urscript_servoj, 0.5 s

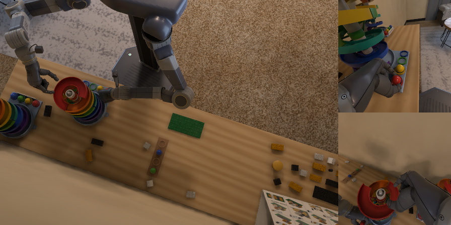R joints 46 81 -56 102 85 -80 45, 487 -92 1103, -14 44 -88, 96 27 -2, 27, tips 15 18 124, 15 76 126, 6 43 74, -10 40 66, -21 39 59. L joints 52 58 -121 103 60 -29 23, 340 4 756, -30 -30 -91, -71 70 0, 14, tips 16 -27 124, 16 -67 125, 7 -45 62, -10 -43 56, -22 -42 51. Torso joints 547. Base. Camera 558 540 2250, -18 -11 -98, -50 87 0
servoj([0.8078, 1.4191, -0.9855, 1.7781, 1.4755, -1.3988, 0.7891]) # right
rq_move(184) # right
set_thumb([0.015, 0.018, 0.124]) # right
set_index([0.015, 0.076, 0.126]) # right
set_middle([0.006, 0.043, 0.074]) # right
set_ring([-0.010, 0.040, 0.066]) # right
set_little([-0.021, 0.039, 0.059]) # right
servoj([0.9138, 1.0127, -2.1087, 1.7974, 1.0558, -0.5121, 0.3947]) # left
rq_move(219) # left
set_thumb([0.016, -0.027, 0.124]) # left
set_index([0.016, -0.067, 0.125]) # left
set_middle([0.007, -0.045, 0.062]) # left
set_ring([-0.010, -0.043, 0.056]) # left
set_little([-0.022, -0.042, 0.051]) # left
set_torso([0.547])
set_base([0.000, 0.000, 0.0000])

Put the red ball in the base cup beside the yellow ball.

rq_move(183) # right
set_index([0.015, 0.075, 0.126]) # right
servoj([0.9132, 1.0117, -2.1087, 1.7970, 1.0548, -0.5136, 0.3956]) # left
rq_move(206) # left
set_thumb([0.016, -0.024, 0.124]) # left
set_index([0.015, -0.071, 0.125]) # left
set_middle([0.007, -0.044, 0.063]) # left
set_ring([-0.011, -0.043, 0.055]) # left
